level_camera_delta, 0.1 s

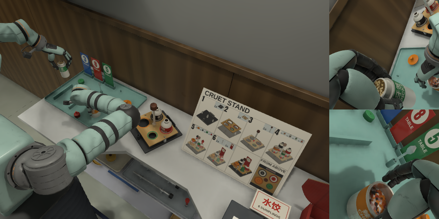R -347 908 848, 0 100 0, 7 0 100, 72, tips 12 -3 105, 18 82 105, 3 82 106. L -431 673 865, 0 100 0, -93 0 -36, 28, tips 13 -18 104, 18 -58 105, 3 -59 105. Base. Camera 1765, 0 74 68, 100 0 0

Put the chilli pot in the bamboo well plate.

R500501500500500500499t500500500i500500500m500500500 L500500500500500500485t501488498i500507498m500504499 B500500500
